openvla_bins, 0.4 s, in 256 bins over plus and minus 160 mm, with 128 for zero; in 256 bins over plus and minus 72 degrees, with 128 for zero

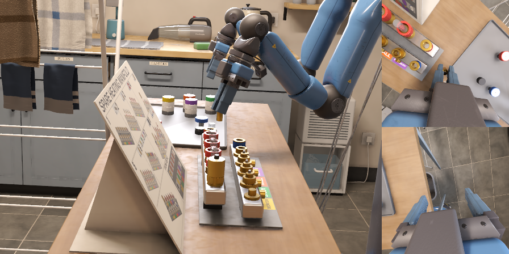R 75 -206 2211, -39 89 25, 2 -26 96, 94. L 75 -50 1520, -39 92 8, -44 -26 86, 14. Base. Camera 1338, 5 -96 -27

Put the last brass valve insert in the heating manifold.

128 128 128 128 128 128 255 151 152 59 129 114 123 1 128 128 128
